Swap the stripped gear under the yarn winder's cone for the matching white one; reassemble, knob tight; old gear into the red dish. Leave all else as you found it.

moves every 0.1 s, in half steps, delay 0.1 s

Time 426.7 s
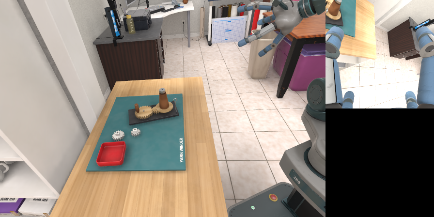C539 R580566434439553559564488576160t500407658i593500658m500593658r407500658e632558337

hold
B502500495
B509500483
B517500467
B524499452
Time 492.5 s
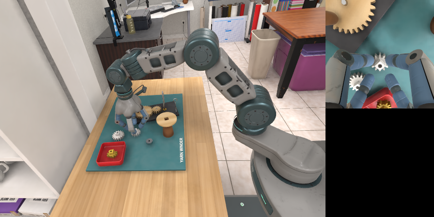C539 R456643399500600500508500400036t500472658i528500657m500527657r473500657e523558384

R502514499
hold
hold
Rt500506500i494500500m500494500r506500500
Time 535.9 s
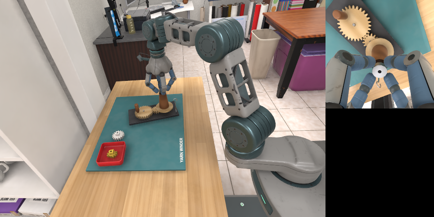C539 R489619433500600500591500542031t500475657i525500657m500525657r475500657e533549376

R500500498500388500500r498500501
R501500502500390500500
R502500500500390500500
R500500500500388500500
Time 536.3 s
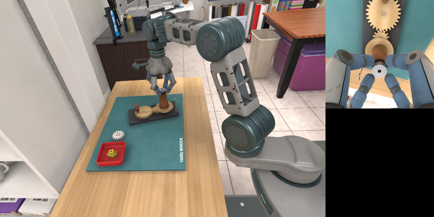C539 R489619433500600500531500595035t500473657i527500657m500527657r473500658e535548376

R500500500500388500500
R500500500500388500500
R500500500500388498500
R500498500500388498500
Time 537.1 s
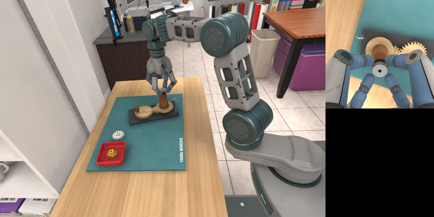C539 R489618433500600500403500524035t500473657i527500657m500527657r473500658e538547380

R500500500500390500500
R500500500500390500500
R500500500500388500500
R500500500500388500500
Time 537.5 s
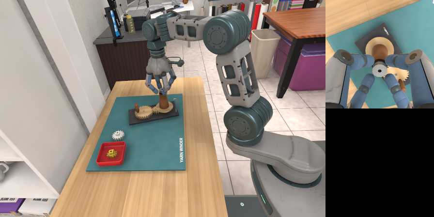C539 R489619433500600500417500445035t500473657i527500657m500527657r473500658e540546382

R500500500500388500500
R500500500500388498500
R500500500500390500500
R500500498500390500500
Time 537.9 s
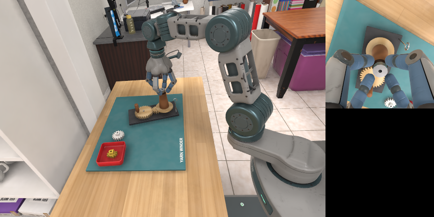C539 R489619433500600500484500401035t500473657i527500657m500527657r473500658e542546384

R502500500500394500500t500504500i496500500m500496500r506500499
R500500500500418500500r506500499
R500500500500446500500i496500500m500496500r505500500
R500500500500474500500t500504500i496500500m500496500r504500500
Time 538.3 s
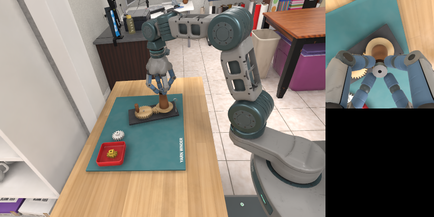C539 R489619433500600500543500410028t500477657i524500657m500524657r478500657e544546386

R500500500t500504500i496500500m500496500r503500500
Rt500499500i499500500m500499500r502500499
R500500500500500500500t500503498i494500497m500493497r507500497
Rt500506496i488500494m500488494r513500494
Rt500508496i487500493m500486493r514500493
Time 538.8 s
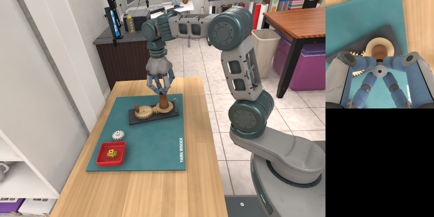C539 R489619433500600500547500412024t500479656i521500657m500521657r479500657e544546386

R500500500500508500500
R500498500500546500500m500488494
R500498500500588500500
R500498500502610500500i487500494m500487494r514500493
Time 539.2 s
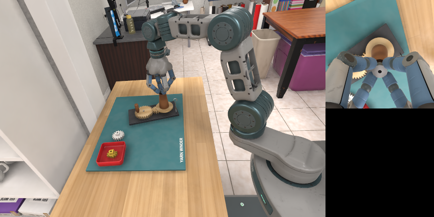C539 R489619433500600500526500403022t500480656i520500656m500520656r480500657e543546386

R500498500502614500500t500508496i485500492m500485492r516500491
R500498500500614500500t500509495i483500491m500483491r518500490
R500498500500614500500t500510496i482500491m500482491r519500490
R500498500500614500500t500510496
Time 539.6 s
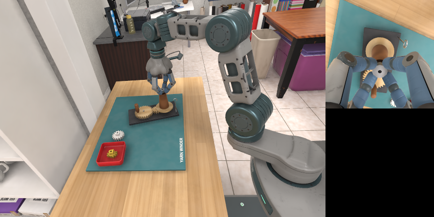C539 R489619433500600500437500422021t500480655i520500656m500520656r480500656e541546383

R500498500500614500500
R500498500500614500500
R500498500500614500500
R500498500500612500500
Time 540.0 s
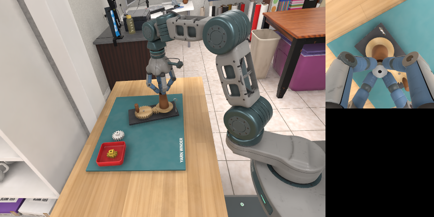C539 R489619433500600500400500495021t500480656i520500656m500520656r480500656e539546381

R500498500500612500500
R500498500500614500500
R500498500500614500500
R500498500500614500500
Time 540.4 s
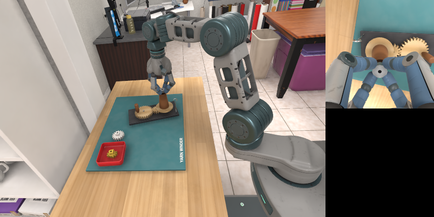C539 R489619433500600500422500563021t500480656i520500656m500520656r480500656e537547379

R500498500500614500500
R500498500500614500500
R500498500500612500500
R500498500500612500500
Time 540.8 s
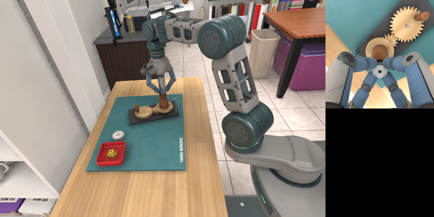C539 R489619433500600500495500600021t500480656i520500656m500520656r480500656e536548378

R500498500502614500500
R500498500502614500500
R500498500500614500500
R500498500500614500500
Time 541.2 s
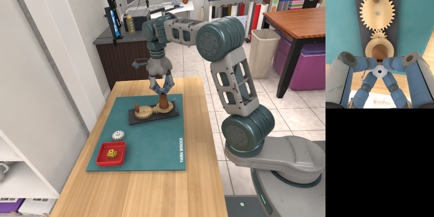C539 R489619433500600500578500563021t500480656i520500656m500520656r480500656e534549376

R500498500500614500500
R500496500500614500500
R500496500500606500500t500507496i486500493m500487493r514500492
R500498500502566500500t500503499i495500498m500495498r505500498
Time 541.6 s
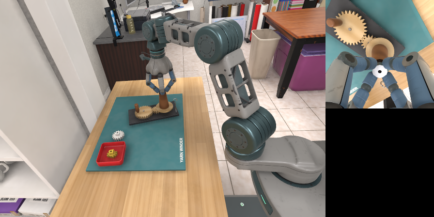C539 R489619433500600500599500486021t500480656i520500656m500520656r480500656e533550376

R500498500502526500500t500499500i501500500m500501500r499500500
R500496500500504500500t500497500i503500500m500503500r497500500
R500498500500492500500t500496500i504500500m500503500r497500500
R500500500500452500500
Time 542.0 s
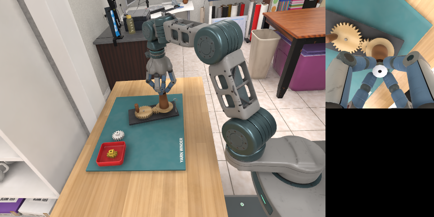C539 R489619433500600500597500476026t500478656i522500657m500523657r477500657e533550375

R500500500500412500500t500499500i502500500
R500500500500392500500t500498500i502500500m500502500r497500500
R500500500500388500500t500498501i502500501m500503501
R502500500500388500500r497500500
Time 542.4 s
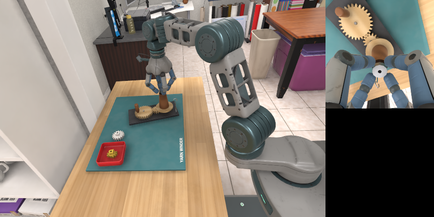C539 R489619433500600500593500538031t500475656i525500657m500525657r475500657e533549376

R500500500500390500500t500498501i502500501
R500500500500390498500
R500500500500388498500m500501500e500500502
R500500500500388500500
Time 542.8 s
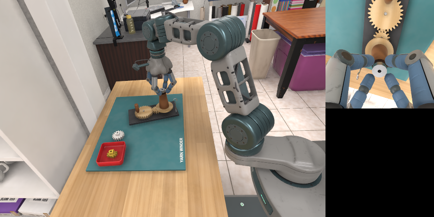C539 R489619433500600500525500597035t500473657i527500658m500527658r473500657e535548377

R500500500498388500500
R500498500500388500500
R500500500500388500500
R500500498500390500500
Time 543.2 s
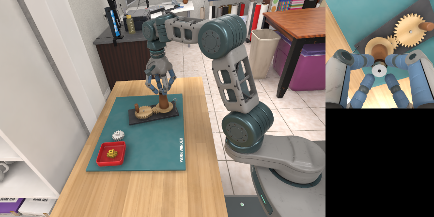C539 R489619433500600500446500584035t500473657i527500658m500527658r473500657e536547378

R500500500500390500500
R500500500500388500500
R500500500500388500500
R500500500500390498500
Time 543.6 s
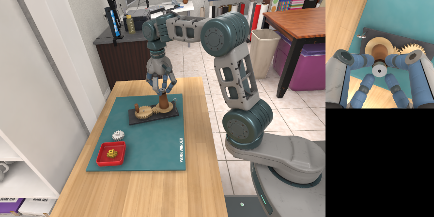C539 R489619433499600500402499518035t500473657i527500658m500527658r473500657e538547380

R500500500500390498500
R500500500500388500500
R500500500500388500500
R500500500500388500500
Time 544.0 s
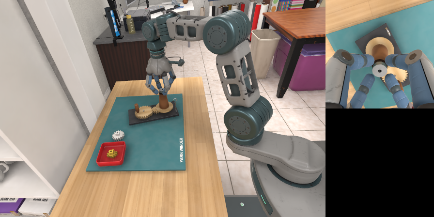C539 R489619433500600500414500449035t500473657i527500658m500527658r473500657e540546382

R500500498500388500500
R500500500500390500500
R500498500500390500500
R500498500500388500500
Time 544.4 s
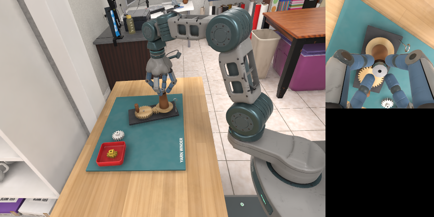C539 R489619433500600500479500402035t500473657i527500658m500527658r473500657e542546384

R502500500500394500500t500504500i495500500m500495500r504500500
R502502500500418500500
R500502500500446500500t500504500i495500500m500495500
R498500500500474500500t500504500i495500500m500495500r504500500
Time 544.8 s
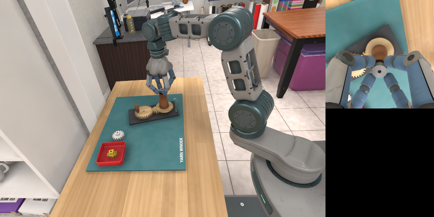C539 R489619433500600500545500411029t500476657i523500658m500524658r476500657e544546386

Rt500504500m500496500r504500500
Ri499500500
Rt500502499i494500498m500495498r503500499
R500500500500508500500t500507496i487500493m500487493r510500495
R500500500500546500500t500510494i481500490m500481490r515500492
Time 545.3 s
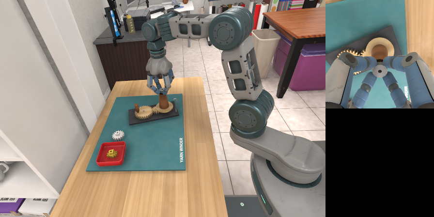C539 R489619433500600500551500414023t500479657i521500658m500521658r479500657e544546387

R500500500500588500500t500511494i480500489m500480489r517500491
R500498500500610500500t500515492i475500486m500475486r523500487e486500482
R500498500500614500500t500521488i466500477m500466477r532500479
R500498500502614500500t500525485i461500471m500460471r537500473
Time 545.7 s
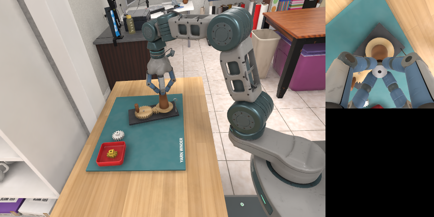C539 R489619433500600500490500401020t500480656i520500657m500520657r480500656e542546384

R500498500502612500500t500526483i459500468m500459468r539500471
R500498500500614500500t500526483
R500498500500614500500
R500496500500614500500
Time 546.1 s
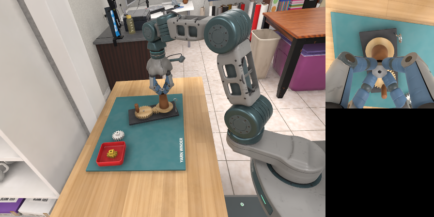C539 R489619433500600500419500441019t500481655i519500657m500519657r481500656e540546381

R500496500500614500500
R500496500500614500500
R500496500500612500500
R500496500500612500500
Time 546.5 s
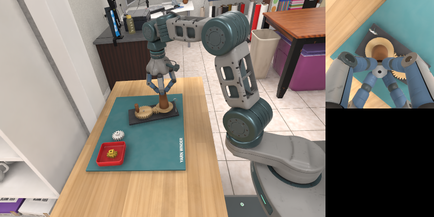C539 R489619433500600500402500521019t500481655i519500657m500519657r481500656e538547379

R500496500500614500500
R500496500500614500500
R500496500500614500500
R500496500500614500500
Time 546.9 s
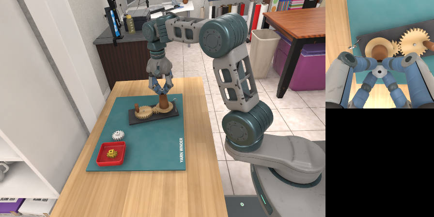C539 R489619433500600500441500581019t500481655i519500657m500519657r481500656e536547378

R500496500500614500500
R500496500500612500500
R500496500500612500500
R500496500500614500500
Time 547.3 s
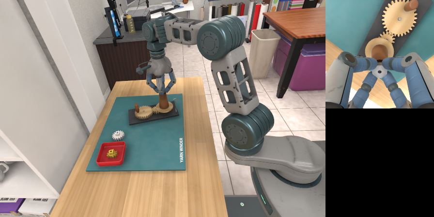C539 R489619433500600500530500595019t500481655i519500657m500519657r481500656e534548376

R500496500500614500500
R500496500500614502500
R500496500500614502500
R500496500500612500500
